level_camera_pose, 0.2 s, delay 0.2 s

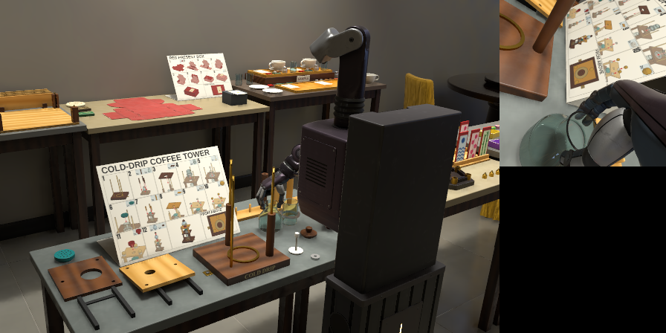R 92 678 1567, 0 100 0, -100 0 -10, 39, tips 13 12 105, 20 63 106, 5 63 106, -8 33 51, -17 33 46. Base. Camera 777, 1 33 94, 100 -3 0
R523670642500600500400500490039t500500500i500500500m500500500r500500500l500500500 B500500500

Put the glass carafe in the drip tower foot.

R521658636500600500411500454024t501516498i499491499m500492498r500500498l500500498
